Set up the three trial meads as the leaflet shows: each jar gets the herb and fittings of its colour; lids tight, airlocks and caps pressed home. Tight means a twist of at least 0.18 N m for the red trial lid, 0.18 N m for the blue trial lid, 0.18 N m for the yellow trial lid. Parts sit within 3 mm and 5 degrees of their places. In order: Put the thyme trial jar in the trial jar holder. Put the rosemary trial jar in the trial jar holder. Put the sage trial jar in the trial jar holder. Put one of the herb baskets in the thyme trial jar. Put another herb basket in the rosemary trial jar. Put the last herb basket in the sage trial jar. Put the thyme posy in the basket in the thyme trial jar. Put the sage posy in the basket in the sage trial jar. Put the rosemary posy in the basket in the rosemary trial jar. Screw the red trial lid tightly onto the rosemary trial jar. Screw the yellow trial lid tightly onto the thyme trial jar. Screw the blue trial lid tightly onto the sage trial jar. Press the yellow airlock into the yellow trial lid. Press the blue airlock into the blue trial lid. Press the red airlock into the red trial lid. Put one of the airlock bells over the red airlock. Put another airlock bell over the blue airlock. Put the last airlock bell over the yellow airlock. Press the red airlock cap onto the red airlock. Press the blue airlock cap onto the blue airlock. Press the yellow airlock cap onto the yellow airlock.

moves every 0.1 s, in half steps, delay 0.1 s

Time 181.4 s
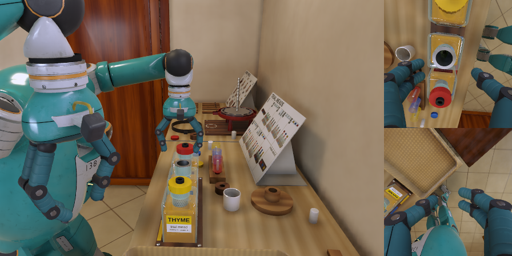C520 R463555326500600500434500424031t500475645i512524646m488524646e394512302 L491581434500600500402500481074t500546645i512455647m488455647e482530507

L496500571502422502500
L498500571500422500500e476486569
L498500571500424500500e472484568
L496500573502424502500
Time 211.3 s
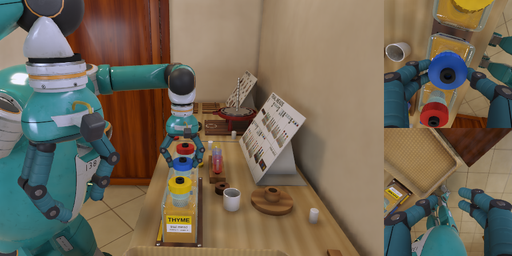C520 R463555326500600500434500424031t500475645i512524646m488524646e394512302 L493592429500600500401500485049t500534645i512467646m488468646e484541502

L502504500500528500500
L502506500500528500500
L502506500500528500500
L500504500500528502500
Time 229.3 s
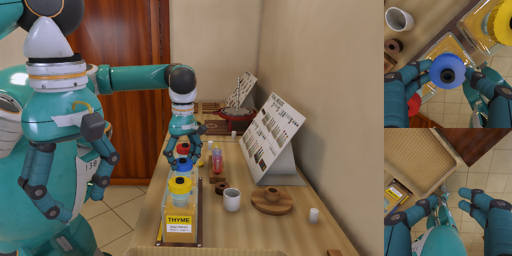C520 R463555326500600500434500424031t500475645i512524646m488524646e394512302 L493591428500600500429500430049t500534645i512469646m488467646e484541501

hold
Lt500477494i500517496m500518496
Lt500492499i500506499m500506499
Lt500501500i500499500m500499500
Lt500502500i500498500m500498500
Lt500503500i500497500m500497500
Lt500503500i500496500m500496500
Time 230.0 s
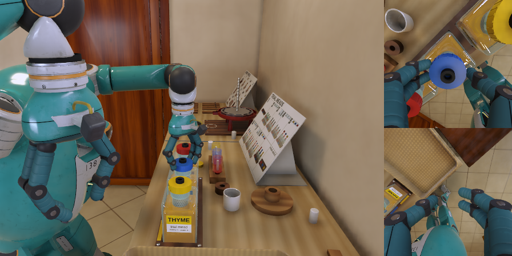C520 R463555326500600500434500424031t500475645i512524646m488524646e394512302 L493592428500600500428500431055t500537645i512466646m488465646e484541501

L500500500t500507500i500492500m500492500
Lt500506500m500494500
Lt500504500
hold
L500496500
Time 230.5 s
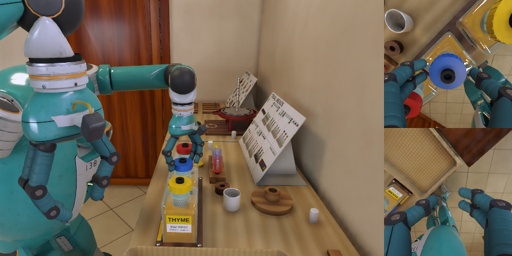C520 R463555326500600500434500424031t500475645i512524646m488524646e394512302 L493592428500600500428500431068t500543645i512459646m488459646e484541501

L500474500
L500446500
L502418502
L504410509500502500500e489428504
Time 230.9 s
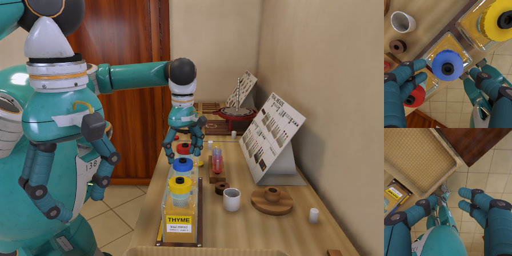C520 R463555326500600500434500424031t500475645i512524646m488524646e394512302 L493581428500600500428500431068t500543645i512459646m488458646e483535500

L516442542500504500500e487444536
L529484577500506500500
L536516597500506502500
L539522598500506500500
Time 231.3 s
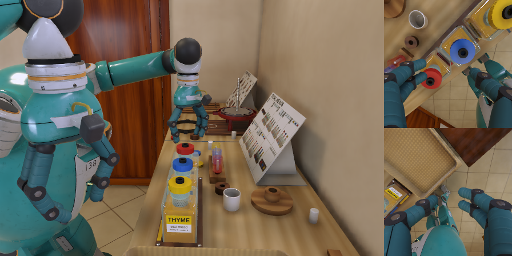C520 R463555326500600500434500424031t500475645i512524646m488524646e394512302 L498574439500600500425500434068t500543645i512459646m488458646e481529508

L538526595500506500500
L536526595500508500500
L538526597502508500500
L538526597502506500500
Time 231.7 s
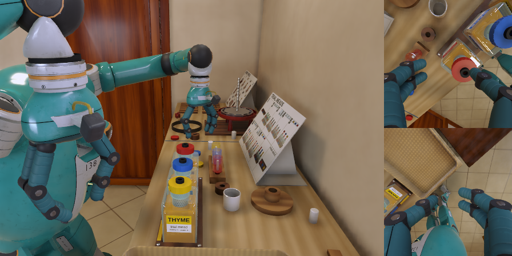C520 R463555326500600500434500424031t500475645i512524646m488524646e394512302 L506579461500600500422500438068t500543645i512459646m488458646e476533526

L538526597500506500500
L538526595500506498500
L538528597500506498500
L538528597500506500500
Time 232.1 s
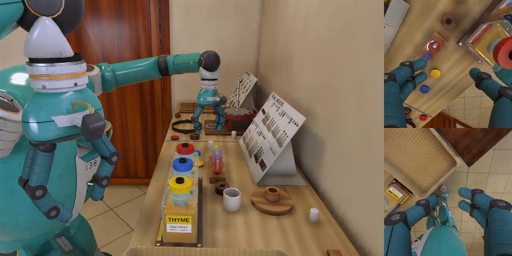C520 R463555326500600500434500424031t500475645i512524646m488524646e394512302 L514585482500600500419500441068t500543645i512459646m488458646e470537539

L538526595500506500500e472502535
L538526595500506500500
L536530593500508498500
L534536586500506498500
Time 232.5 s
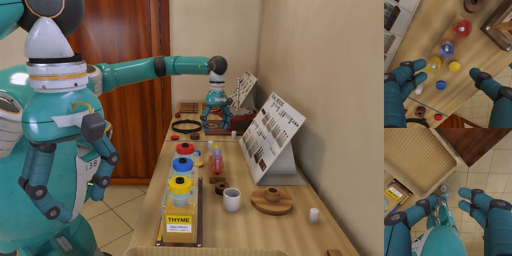C520 R463555326500600500434500424031t500475645i512524646m488524646e394512302 L522591503500600499416499445068t500543645i512459646m488458646e463538547

L520546555502504500500
L508550520
L502534500
L500512500500500498500
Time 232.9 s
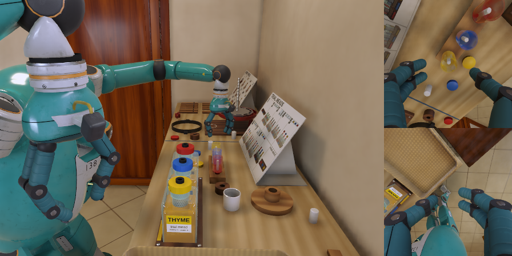C520 R463555326500600500434500424031t500475645i512524646m488524646e394512302 L526601513499600500415499448068t500543645i512458646m488458646e461542550

hold
hold
L491522506500498500500t500496500i500504500m500504500
L485548513t500495500i500505500m500505500
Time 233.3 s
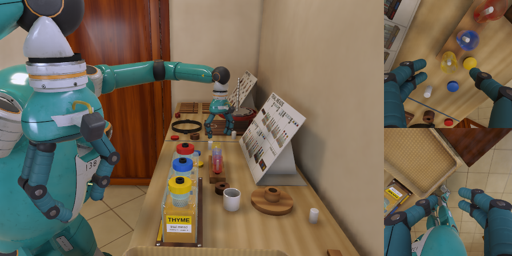C520 R463555326500600500434500424031t500475645i512524646m488524646e394512302 L525602513500600500415500448068t500543645i512458646m488458646e461543550

L487564512t500495500
L495566503t500499500i500501500m500500501
L500556498t500492499i500506500m500506500
L500542498t500497500i500502500m500503500
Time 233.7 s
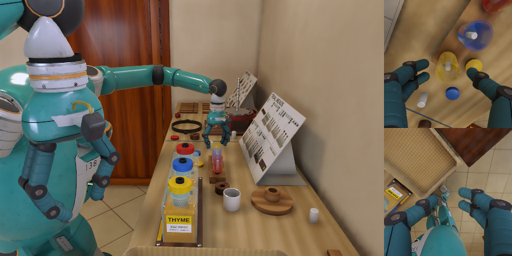C520 R463555326500600500434500424031t500475645i512524646m488524646e394512302 L523616515500600500415500447058t500538645i512463646m488462647e459549552

L500528500500498500500t500493499i500506499m500506499
L500516502t500501500i500500501m500500501
L500506500i500499500m500499500
Lt500503501
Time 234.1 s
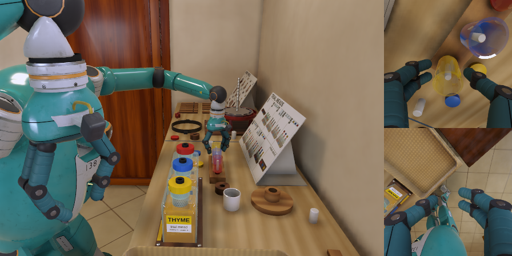C520 R463555326500600500434500424031t500475645i512524646m488524646e394512302 L523620515500600500416500446051t500534645i512466646m488466647e460551551

Li500499500
hold
Lt500496500i500504500m500504500
Lt500488500i500512500m500512500
Lt500488500i500512500
Lt500488500i500512500m500512500
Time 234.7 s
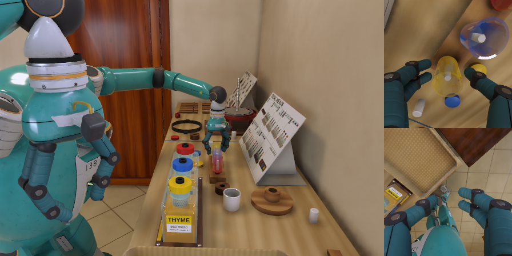C520 R463555326500600500434500424031t500475645i512524646m488524646e394512302 L523620515500600500416500447047t500533646i512468647m488468646e460551551

Lt500496499i500503500m500503500
Lt500486495i500510497m500510497
Lt500475489i500518493m500519493
Lt500470485i500523490m500524490
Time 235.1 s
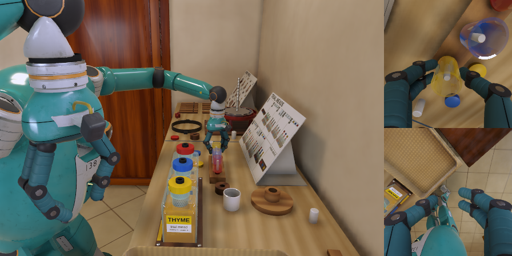C520 R463555326500600500434500424031t500475645i512524646m488524646e394512302 L523620515500600500416500447031t500524645i512476647m488476647e460551551

L500496500t500470486i500523491
L500474500t500470486i500524491m500525491
L500446500
L500420500
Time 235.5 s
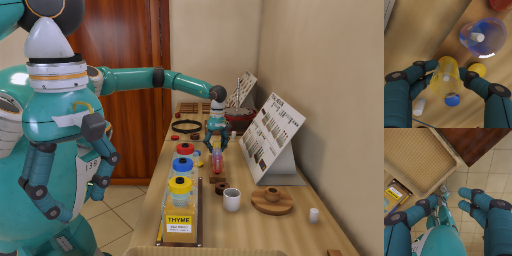C520 R463555326500600500434500424031t500475645i512524646m488524646e394512302 L523618515500600500416500446028t500522644i512477646m488477646e459550552

L499406496
L494402478
L487410461
L484426438e516466481
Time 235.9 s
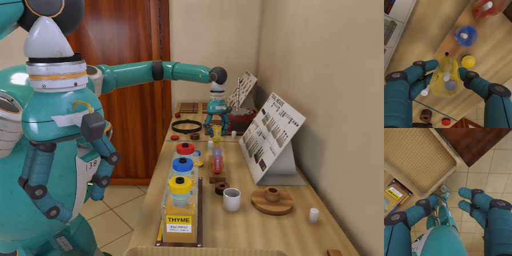C520 R463555326500600500434500424031t500475645i512524646m488524646e394512302 L522597512500600500416500446028t500522644i512477646m488477646e460540551

L479442420
L475454409
L474460405
L472468405
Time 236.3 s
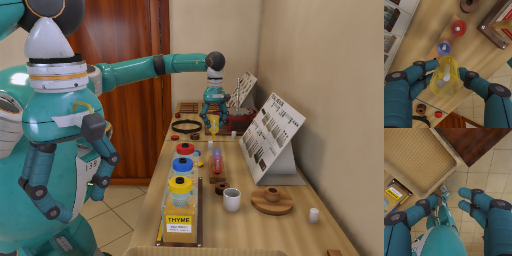C520 R463555326500600500434500424031t500475645i512524646m488524646e394512302 L518584494500600500416500446028t500522644i512477646m488477646e466536544

L473470403
L473472401
L473474401
L473476403
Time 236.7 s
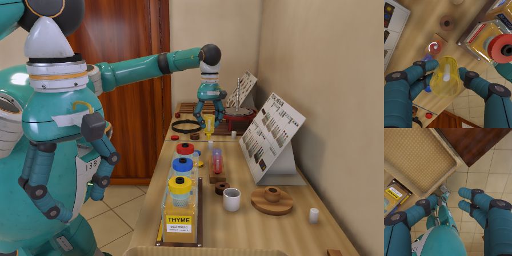C520 R463555326500600499434500424031t500475645i512524646m488524646e394512302 L513579476500600500416500446028t500522644i512477646m488477646e471534536

L473478403e530480431
L473478403
L473478401
L473480401
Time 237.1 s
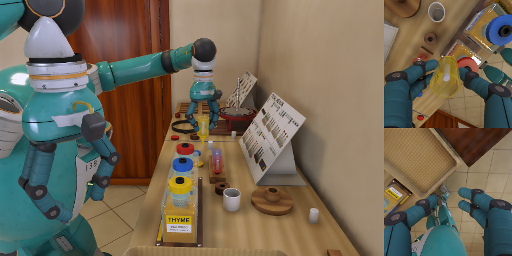C520 R463555326500600499434500424031t500475645i512524646m488524646e394512302 L507574454500600500416500446028t500522644i512477646m488477646e478530521

L473480401
L473480401
L473482403
L473484401
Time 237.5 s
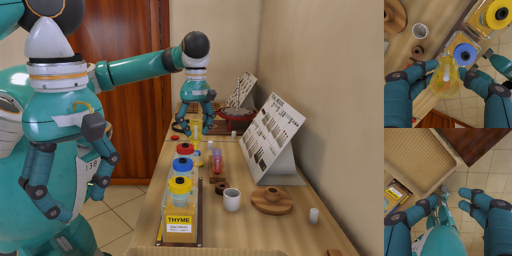C520 R463555326500600499434500424031t500475645i512524646m488524646e394512302 L500569430500600500416500446028t500522644i512477646m488477646e482526497

L473484399
L473486401
L474494407
L481514433
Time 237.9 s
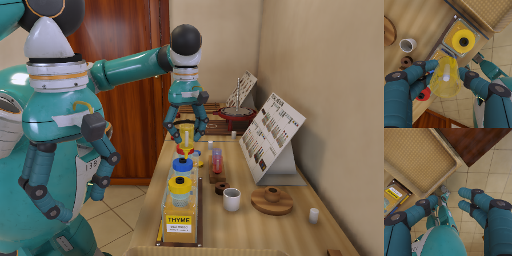C520 R463555326500600499434500424031t500475645i512524646m488524646e394512302 L495565408500600500416500446028t500522644i512477646m488477646e480523476

L489528461
L497522485m500525490
hold
hold
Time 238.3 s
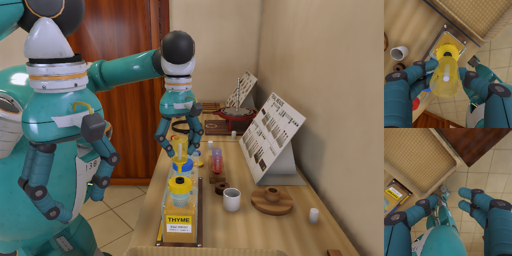C520 R463555326500600500434500424031t500475645i512524646m488524646e394512302 L493569400500600500416500446028t500522644i512477646m488477646e479525472

hold
L498500500500502500500
L498504500502502498500
L498506498
L498508498503500496500
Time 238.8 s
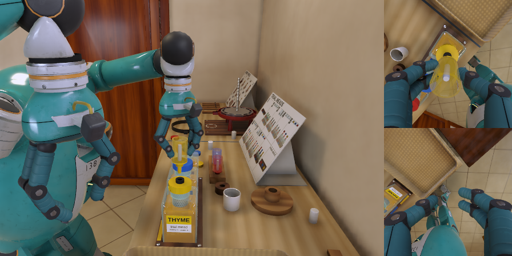C520 R463555326500600500434500424031t500475645i512524646m488524646e394512302 L492570400501600501415501447028t500522644i512477646m488477646e479525471

L500510500503500496500
L500512500502500498500
L500512500
L500512500
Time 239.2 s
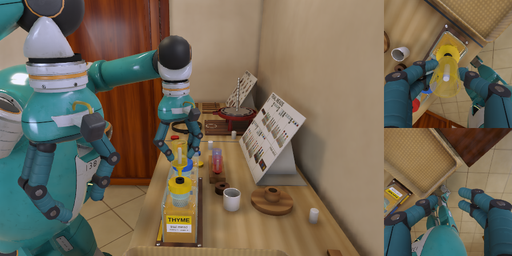C520 R463555326500600500434500424031t500475645i512524646m488524646e394512302 L492572400503600502415503447028t500522644i512477646m488477646e479526471

L500512500
L500512500
L500512500
L500512500
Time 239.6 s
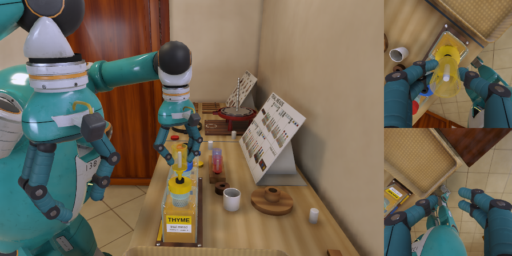C520 R463555326500600500434500424031t500475645i512524646m488524646e394512302 L492575400503600502415503447028t500522644i512477646m488477646e479527471

L500510500
L500510500
L500512500
L500512500
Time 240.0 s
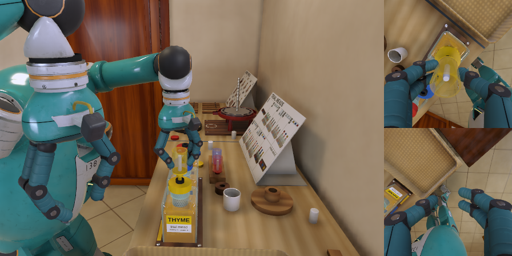C520 R463555326500600500434500424031t500475645i512524646m488524646e394512302 L492577400503600502415503447028t500522644i512477646m488477646e480529471

L498512500
L498512500
L500512500
L500514500
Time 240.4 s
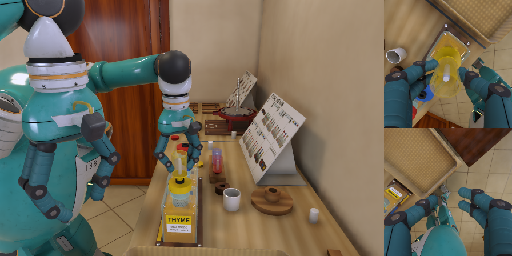C520 R463555326500600500434500424031t500475645i512524646m488524646e394512302 L492579400503600502415504447028t500522644i512477646m488477646e480529472

hold
L500500498
hold
hold
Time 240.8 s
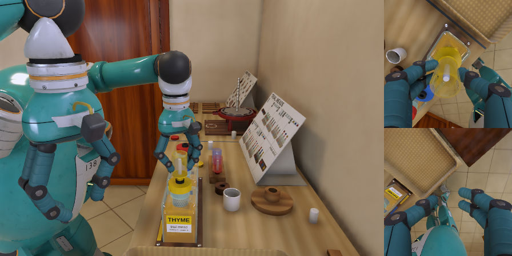C520 R463555326500600500434500424031t500475645i512524646m488524646e394512302 L492579400503600502415504447028t500522644i512477646m488477646e480529471

hold
Lt500471487m500526489
hold
Lt500483494i500514496m500515495
Lt500498500i500501500m500502500
Lt500501500i500499500m500499500
Lt500502500i500498500m500498500
Lt500503500i500497500m500497500
Lt500507500i500493500m500493500
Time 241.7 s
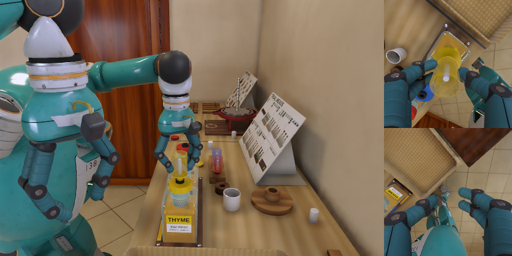C520 R463555326500600500434500424031t500475645i512524646m488524646e394512302 L492579400503600502415504447033t500524645i512475646m488475646e480529471

Lt500511500i500489500m500489500
Li500492500m500491500
Lm500495500
Lm500499500
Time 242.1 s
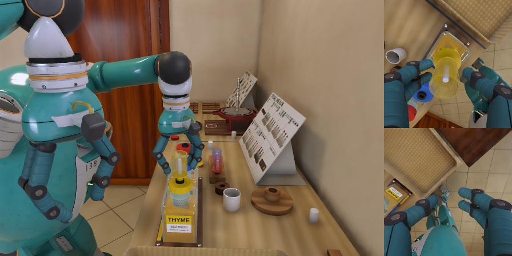C520 R463555326500600500434500424031t500475645i512524646m488524646e394512302 L492579400503600502415503447051t500534645i512466646m488466646e480529471

L500488500
L500462500
L500432502
L501408504
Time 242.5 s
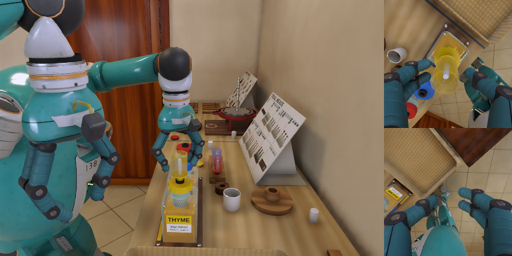C520 R463555326500600500434500424031t500475645i512524646m488524646e394512302 L492576400502600502415503447054t500536645i512465646m488465646e479528471

L508414522e485438511
L519450557e498454551
L529488588
L535516601500500502500
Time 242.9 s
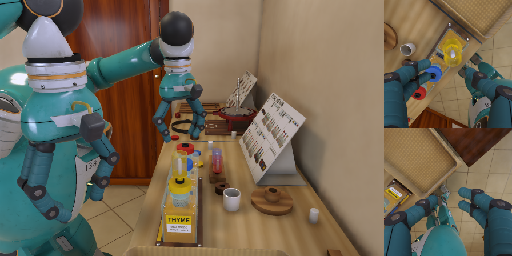C520 R463555326500600500434500424031t500475645i512524646m488524646e394512302 L495559408503600502415504447054t500536645i512465646m488465646e478517481

L535528601
L531534598500500502500
L532536596
L532538596
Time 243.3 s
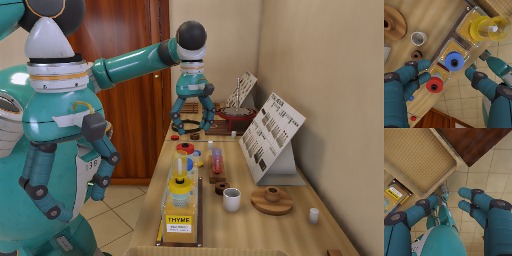C520 R463555326500600500434500424031t500475645i512524646m488524646e394512302 L501565428502600501415502447054t500536645i512465646m488465646e481521497

L533540598
L532540596500500502500
L532540594
L532540594
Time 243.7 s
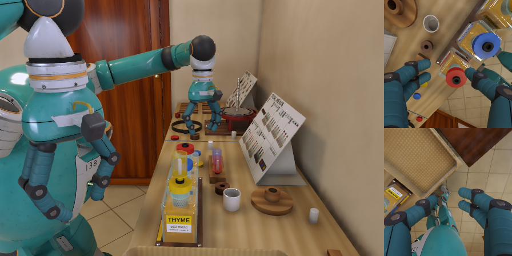C520 R463555326500600500434500424031t500475645i512524646m488524646e394512302 L509574451501600501415501447054t500536645i512465646m488465646e478529520

L532542596
L532542596
L532544596500500502500e472516560
L532544592
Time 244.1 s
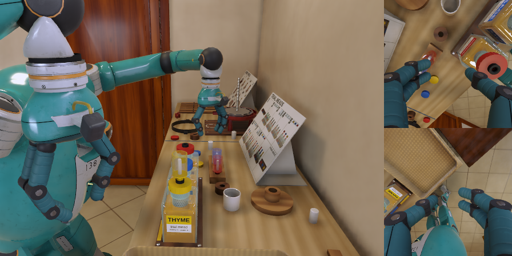C520 R463555326500600500434500424031t500475645i512524646m488524646e394512302 L515583470501600501415501447054t500536645i512465646m488465646e474533531

L530546592
L530548592
L525554577498498500500
L517556548
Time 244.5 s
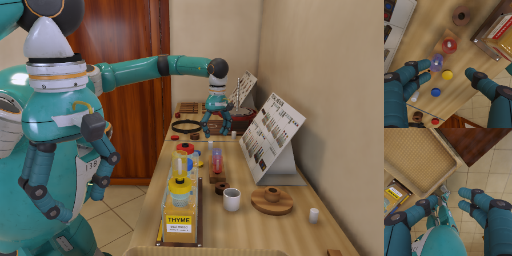C520 R463555326500600500434500424031t500475645i512524646m488524646e394512302 L522594493500600500415500447054t500536645i512465646m488465646e467538543

L507544524500500500500
L503520507
hold
hold
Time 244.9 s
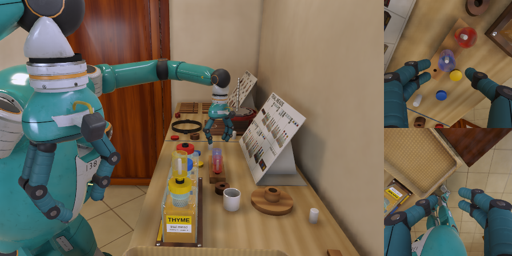C520 R463555326500600500434500424031t500475645i512524646m488524646e394512302 L524601497499600500415499447054t500536645i512465646m488465646e466541544

L500500500
L499512504
L498532508
L496554509500502500500
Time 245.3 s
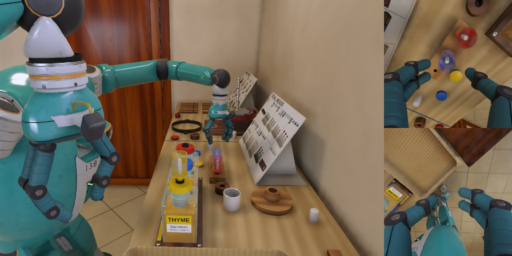C520 R463555326500600500434500424031t500475645i512524646m488524646e394512302 L524602498500600500415500447054t500536645i512465646m488465646e466541544

L497566505
L500564502
L500550500
L500536500
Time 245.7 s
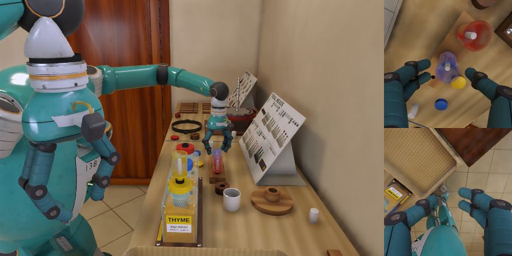C520 R463555326500600500434500424031t500475645i512524646m488524646e394512302 L523615499499600500415500447054t500536645i512465646m488465646e466547545

L500522500
L500512500
L500506500
L500502500
